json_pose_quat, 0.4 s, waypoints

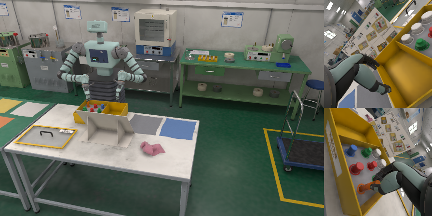R 382 -7 130, 6 -5 -100, 86 51 3, 10, tips 14 28 104, 18 48 105, 4 53 106. L 389 309 198, 0 0 -100, -100 -5 -1, 60, tips 13 -3 105, 17 -76 105, 3 -76 105. Base. Camera 2229 1109 1232, -85 -18 -50, -22 98 1
{"right": {"position": [0.382, -0.007, 0.130], "rotation": [0.039, 0.492, 0.869, -0.005], "gripper": 0.010, "thumb": [0.014, 0.028, 0.104], "index": [0.018, 0.048, 0.105], "middle": [0.004, 0.053, 0.106]}, "left": {"position": [0.389, 0.309, 0.198], "rotation": [0.003, -0.724, 0.690, 0.000], "gripper": 0.060, "thumb": [0.013, -0.003, 0.105], "index": [0.017, -0.076, 0.105], "middle": [0.003, -0.076, 0.105]}, "base": [0.000, 0.000, 0.000]}

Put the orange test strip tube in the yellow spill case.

{"right": {"position": [0.382, -0.007, 0.120], "rotation": [0.038, 0.492, 0.869, -0.006], "gripper": 0.000, "thumb": [0.014, 0.040, 0.100], "index": [0.017, 0.043, 0.103], "middle": [0.004, 0.043, 0.101]}, "left": {"index": [0.018, -0.075, 0.106]}}
